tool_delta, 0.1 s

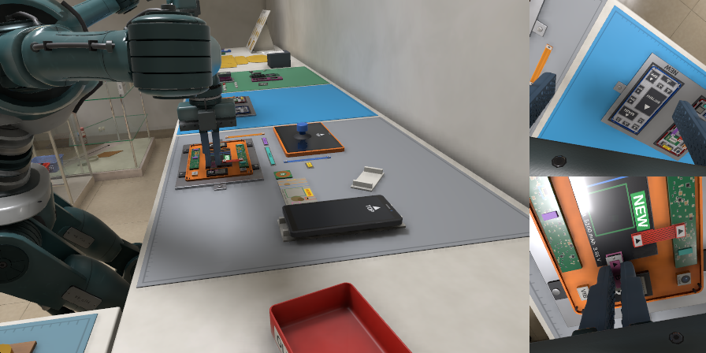R -126 295 736, 0 100 0, 99 0 13, 8. L -215 101 1067, 0 100 0, -46 0 89, 110. Base. Camera 1179, -2 42 91, 100 6 0

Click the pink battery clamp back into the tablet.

R500500507500500500492 L500500500 B500500500
